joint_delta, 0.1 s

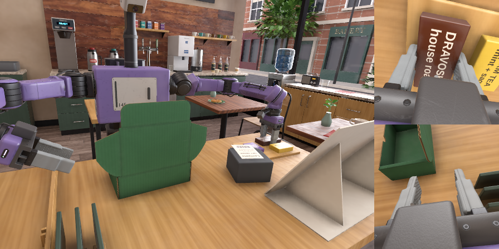R joints 94 47 87 52 7 -110 -53, 613 -264 154, -5 86 -50, 100 6 0, 52. L joints 157 93 25 95 -56 -112 131, 430 544 28, 0 0 -100, 100 0 0, 55. Torso joints 683. Base. Camera 1132 -217 401, -85 41 -31, 42 91 5

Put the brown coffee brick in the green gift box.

L503500505500507489507498 B500500500
